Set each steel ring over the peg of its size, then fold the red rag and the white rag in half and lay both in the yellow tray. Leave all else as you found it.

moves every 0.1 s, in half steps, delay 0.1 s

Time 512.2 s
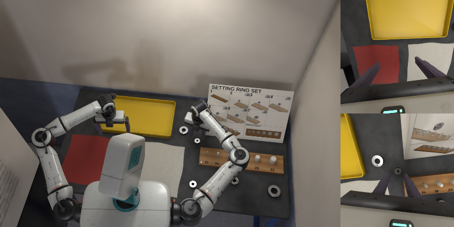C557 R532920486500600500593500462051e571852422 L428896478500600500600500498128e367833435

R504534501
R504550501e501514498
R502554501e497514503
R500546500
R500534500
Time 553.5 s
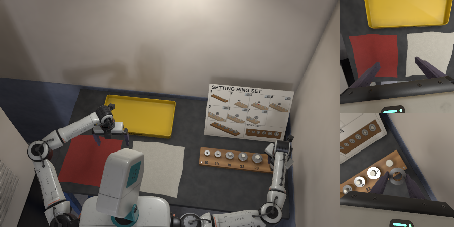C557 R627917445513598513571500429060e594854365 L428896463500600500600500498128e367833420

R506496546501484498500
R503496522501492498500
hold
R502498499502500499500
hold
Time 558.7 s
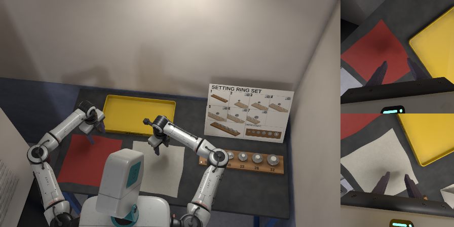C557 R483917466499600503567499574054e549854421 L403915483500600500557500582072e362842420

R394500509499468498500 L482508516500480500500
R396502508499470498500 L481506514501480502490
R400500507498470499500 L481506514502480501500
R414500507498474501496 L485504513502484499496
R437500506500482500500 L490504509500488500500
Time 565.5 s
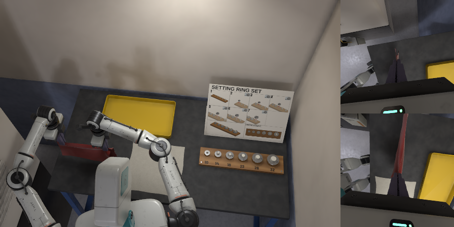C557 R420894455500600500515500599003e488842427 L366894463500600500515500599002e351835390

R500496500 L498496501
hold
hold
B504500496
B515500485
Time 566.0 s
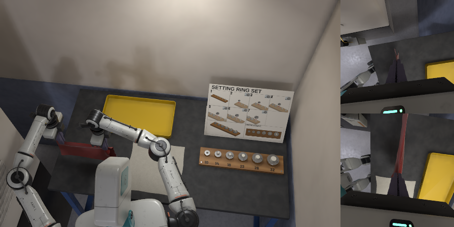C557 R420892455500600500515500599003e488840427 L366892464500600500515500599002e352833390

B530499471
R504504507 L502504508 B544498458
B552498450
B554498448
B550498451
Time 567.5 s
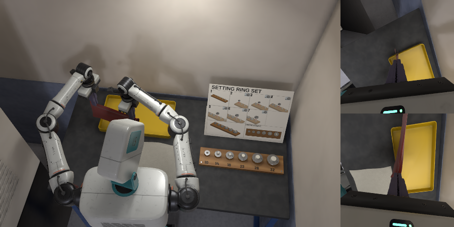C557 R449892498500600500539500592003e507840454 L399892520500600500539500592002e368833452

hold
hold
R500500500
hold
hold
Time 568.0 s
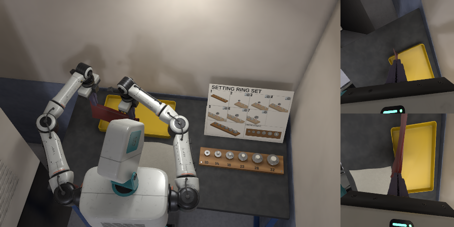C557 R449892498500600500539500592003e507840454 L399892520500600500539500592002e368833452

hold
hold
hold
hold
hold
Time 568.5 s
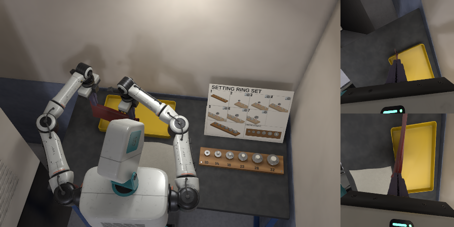C557 R449892498500600500539500592003e507840454 L399892520500600500539500592002e367834453

hold
hold
hold
hold
hold
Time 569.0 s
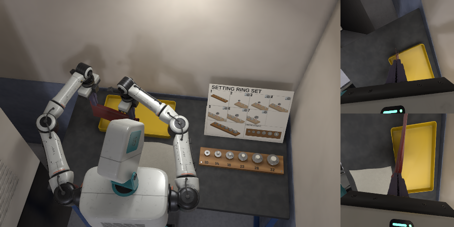C557 R449892498500600500539500592003e507840454 L399892520500600500539500592002e368833453

hold
hold
hold
hold
hold
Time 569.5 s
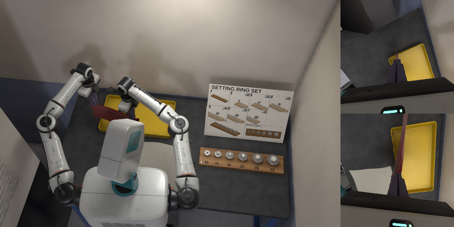C557 R449892498500600500539500592003e507840454 L399892520500600500539500592002e368833453

hold
hold
hold
hold
R517500493502494499500 L514500485502494499500
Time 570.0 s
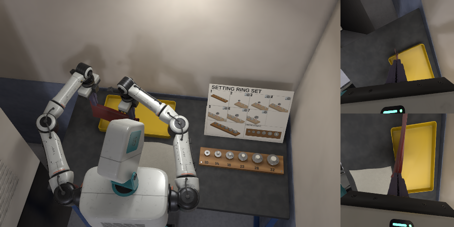C557 R449892498500600500539500592003e507840454 L399892520500600500539500592002e368833453

R535500485506488498500 L529500466506488498500
R552500480510484497500 L543498447510484497500
R564500477511480497500 L552498436511480497500
R570504477511476497500 L559502434511476497500
R572510482511476497500 L561510440511476497500
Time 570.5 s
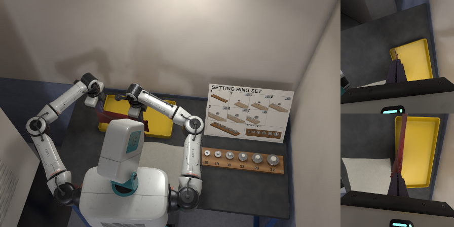C557 R462892494502600509525491596003e523841454 L410892507501600508525492596002e359832448

R560526505510482497500 L550526470511482497500
R544542528508488498500e543514489 L537542504510488497500
R526552544505492496500e516520497 L524552530505494496500
R515552550504498499500e499524502 L511554545503498497500
R507552550504500499500 L507552550504500499500
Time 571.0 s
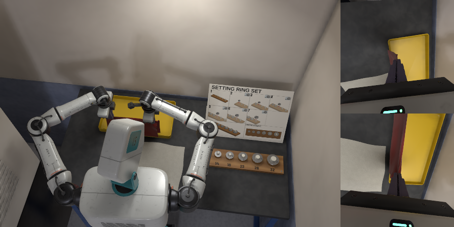C557 R475902499502598517512482598003e538846452 L421902506502598517512482598002e359833448

R507552550504500499500 L505552551504500501500
R507550552504500499500 L505550553506500500500
R507552550506500498500 L505552553
R505550551506500500500 L505552553504500499500
R505550553506500500500 L505552551506500498500
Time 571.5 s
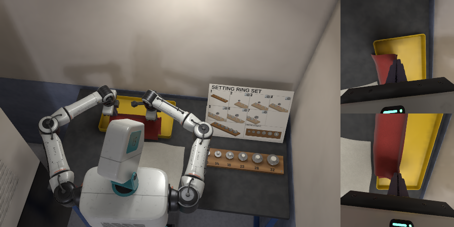C557 R477917513503598521512479597003e534853453 L423917520502598520512479597002e367842454

R507548550 L504548549506500500500
R506544546504500501500 L504544547506500500500
R506536540 L504536541
R503526532504500499500 L503528532
R502522529 L502520529
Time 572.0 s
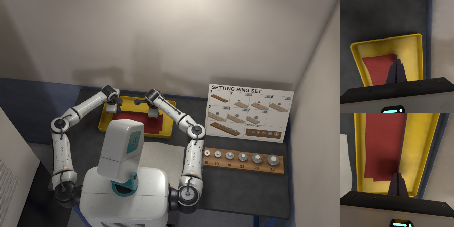C557 R478929526503597523511477597003e527859454 L424929533503597524512476596002e376850458

R504518526502502499519 L501518525502500499520
R503510516 L503510516
hold
L500500500
hold
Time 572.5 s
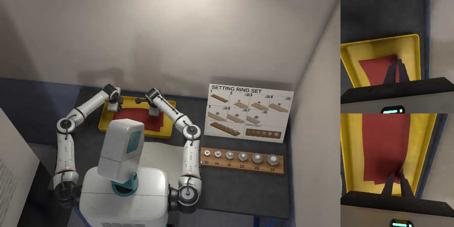C557 R479932530503597524512476596022e522861454 L425932537503597524512476596010e381854459

hold
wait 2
R500504500
R500508500
R500508500
hold
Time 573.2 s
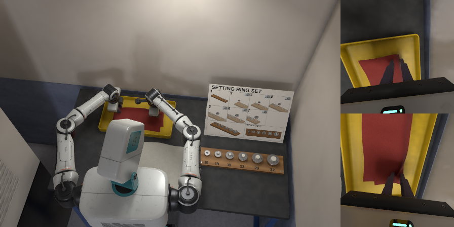C557 R479933530503597524512475596022e522862454 L425932537503597525512475596022e381854459

hold
R501502510502498501500
R501502518506498500500
R503502522506500498500
R503502524506500498500
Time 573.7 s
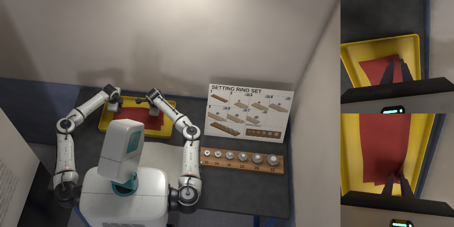C557 R479933533503596527511473596022e522862454 L425932537503597525512475596022e381854459

R503500524506500500500
R504502520506502500500
R502502514
R502502506502500499500
R501502502
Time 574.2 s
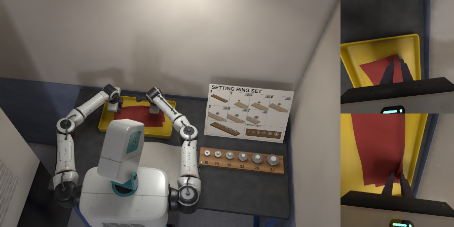C557 R480932537504595531512469594022e519862454 L425932537503597525512475596022e381854459

hold
hold
R497502484e519492501 L499500504500500500507
R497502468498500501500e530494501 L500500508500500500515
R497504463496500501500 L502498508
R495504462496500501500 L502498508500500500521
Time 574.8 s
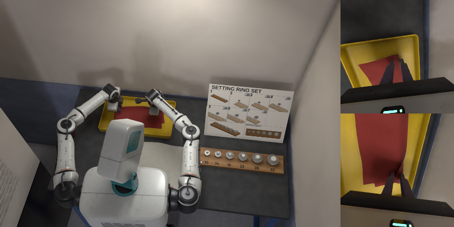C557 R479932534504595531512469594022e522861454 L424932538503597524512475596022e382854459

R495504462496500501500 L500498508
R497502468494500500503 L500498508
R498498480 L501502504
R499496496498500501515 L501506502
R502494506 L500508500
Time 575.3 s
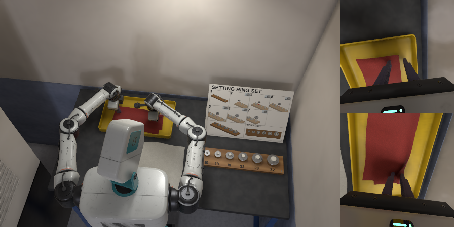C557 R478932526504596528512472595022e528861454 L425931539503597524512475596044e384854459

R501494510 L500508500
hold
hold
hold
R501500510
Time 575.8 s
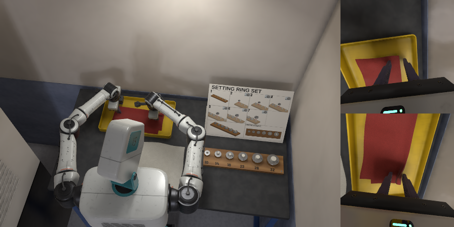C557 R478931527503596527512472595037e527861454 L425932540503597524512475596043e385855459

R502500520502500499500
R503500522
R503500522
R503500522502500499500
R503500522
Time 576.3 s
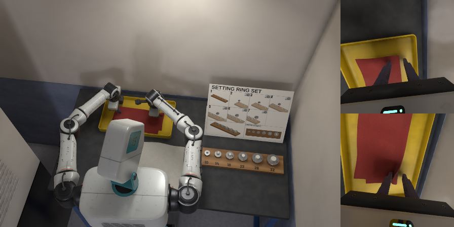C557 R479931531504596528512472595037e524861454 L425932540503597524512475596043e385855459

R503500524502500499500
R503500522504500501494
R503502522506500500500
R503502524506500498490
R503500522506500498500
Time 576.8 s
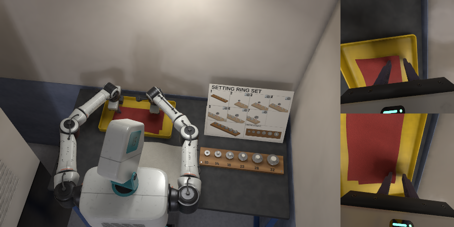C557 R480931538503595531512469594030e519861455 L425932540503597524512475596043e385855459

R502500520508500500500
hold
hold
R501500502
hold
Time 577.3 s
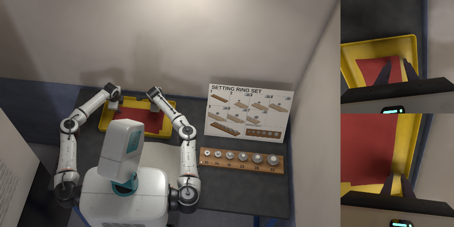C557 R480931541504594535511465593027e517862455 L425932540503597524512475596043e385855459

hold
hold
R499482496496500499500
R500468487492496500540
R502476472485490500540
R508494458481484499540
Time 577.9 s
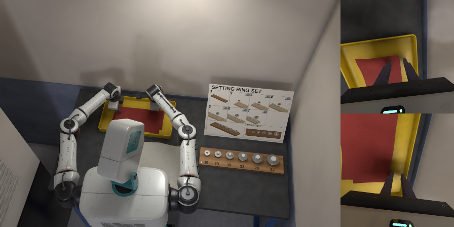C557 R480929541504594533511467594027e517860455 L425932540503597524512475596043e385855459

R511504447479480500540e532490501
R512508442477478501522e531494499
R512506442477478499500
R510508443477480499500
R508512452479482500500
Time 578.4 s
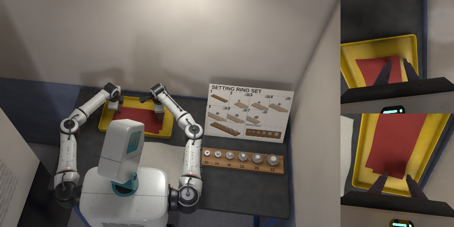C557 R483928526500599514492486599076e525858454 L425932540503597524512475596043e385855459

R508516464484486501500
R504524480
R500528494498498499500
R500524500
R500518500
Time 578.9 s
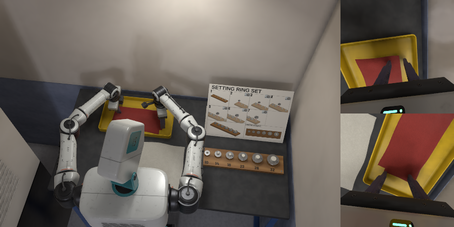C557 R484933518499600502481498598076e527861454 L425932540503597524512475596043e385855459

hold
hold
hold
R500508500500502500506
R500508500500504500512
R500508500500504500500
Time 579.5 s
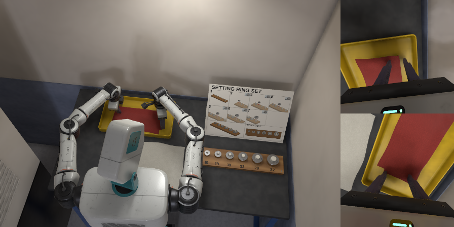C557 R484934518500600502482498598076e526862454 L425932539503597525512475596043e385855459

R500508500500504500518
R501508502500504500500
R502508499500504500507
R502508499502504499500
R502508499502504499500
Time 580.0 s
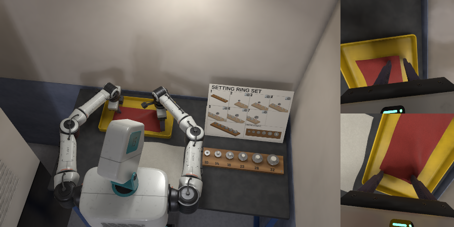C557 R484934517499600501485499599100e525862454 L425932539503597525512475596043e385855459

R501508502500504500500
R501508502
hold
hold
hold
R500490500 L500488500
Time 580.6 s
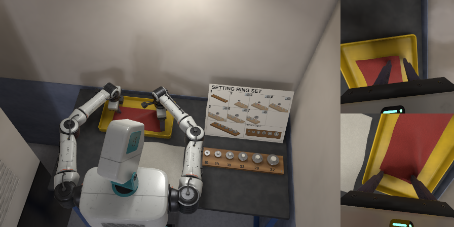C557 R484934517499600501487499599100e525862454 L425932539503597525512475596043e385855459

R500470500502504499490 L499470496498500501503
R496454499504512499492 L496456480496500501500
R490448495502520499484 L495454462494500500500
R486448494502524501500 L492456454490500501500e470462492
R485452492504526501480 L494462454488500502500
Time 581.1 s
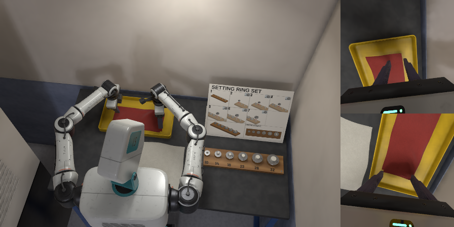C557 R483924517500600503498497600095e527858454 L424923534503598521512479597046e380850459

R490462495504522499500 L497470463490500501500
R494476495500514500500 L496480474
R496490499500506500500 L498492488496500501500
L499498496
R500500500
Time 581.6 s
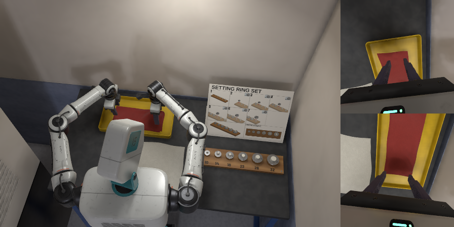C557 R481917516501600505512495599080e528854454 L423916527502599515512485598046e376844457

hold
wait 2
R506502479e524494497 L509502481
R515502458498500501500 L516502456498500501500
R522500435 L523498432496500499500
R527500417 L532500413494500500500
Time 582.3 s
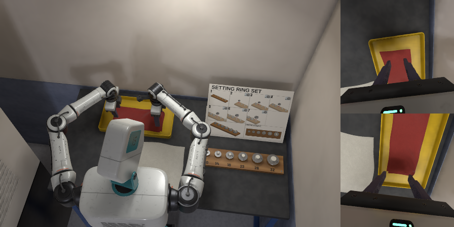C557 R482917511501600505512495599080e533854453 L425917522501599514512486598046e374843457

R531502409496502501500 L536502406494502502500
R532504407 L535504402494502502500
R532506405e569504465 L535506402492500500500
R531506403496500499490e560500465 L535506402492500500500
R532508405494500500500 L537506401492500500500
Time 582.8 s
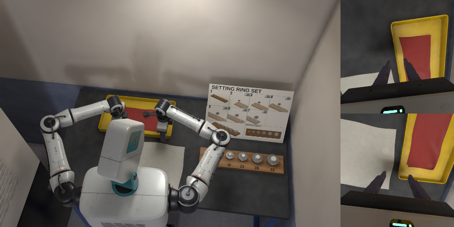C557 R491917486500600505513495599080e555856445 L435918496501600510513490599046e368840454

R532510407494500500480 L537508401492500500500
R531510407 L535512402494502500500e514494504
R530512405496502501472 L536514404494502500500e521492506
R529514408 L534514406492500500500
R527514417496500499496 L532514413492500500500
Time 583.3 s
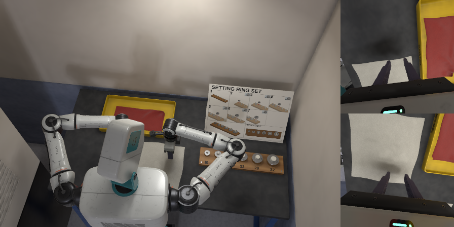C557 R499920460500600502514498599051e570858433 L445920468500600504514496599046e372838455

R523512437496500499500 L524510434
R515508458 L516506456
R506504479 L508504477
R502502493 L502502493498500501500
hold
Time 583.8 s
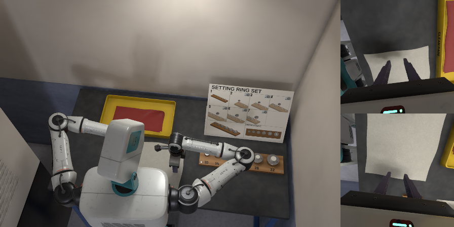C557 R505922445500600501514499599047e577859425 L451923452500600501514499599046e377839457

hold
hold
R498520501 L499520502
R498540501 L499540502498502501500
R498548501498502501500 L499548502
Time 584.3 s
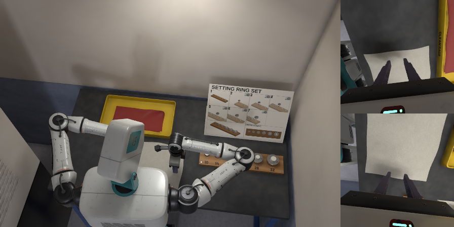C557 R505924445500600500514500599047e577860425 L451924452500600500514500599046e378840457

R498546501 L499548502
R500536500 L500536500
R500524500 L500524500
R500512500 L500512500
R500504500500500500460 L500504500500500500460
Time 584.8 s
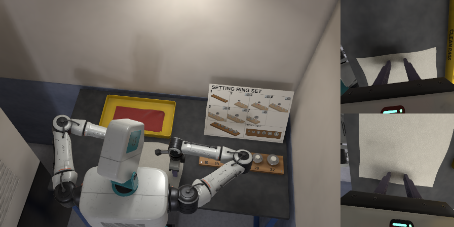C557 R504935445500600499515501599047e577865424 L450935453500600499515501599046e379846458

R500506500500500500490 L500506500499500498490
R500506500500500500490 L500506500499500498490
R500506500498500501490 L499506498498500501490
R500506500498500501490 L500506500498500501491
R501506502500500500490 L499506502500500500490
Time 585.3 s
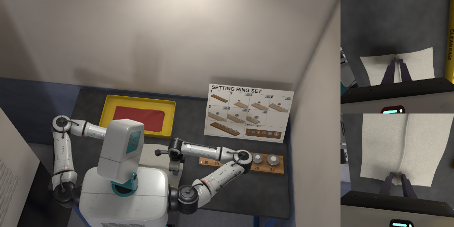C557 R504935445500600500515500599031e577865424 L450935453500600500515500599018e379847458

R501506504500500500490 L499506504500500500490
R501506504500500500490 L499506498498500501493
R500506500500500500490
R500506500500500500490 L499506502500500500490
R500506500498500501490 L498506501500500500493
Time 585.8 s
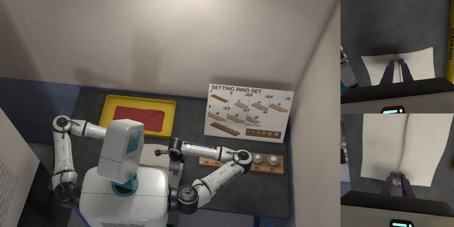C557 R504935445500600500515500599022e576865425 L451935453500600500515500599014e379847458

R501506502498500501491 L498506499500500500495
R500506500500500500494
L498506499498500501500
hold
hold
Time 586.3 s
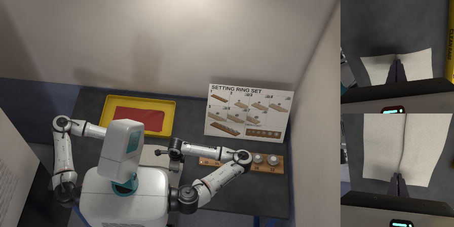C557 R504935445500600500515500599005e576865425 L451935453500600500515500599002e379847458

hold
R500484500 L498484499
R500458500e503476503 L498458499
R500432500500500500495e503462503 L500430500e493454492
R499416498 L500416500
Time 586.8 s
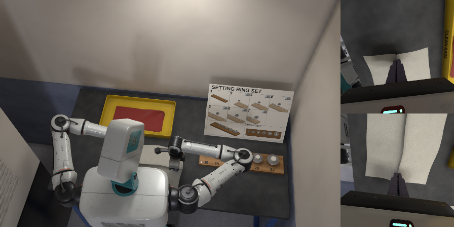C557 R504929445500600500515500599004e577863425 L450929453500600499515500599002e378844458

R502408499 L500410500
R500408500 L500408500
R498410501 L498408501
R495412506 L495412506
R485422525502500499500 L483424526502500501500
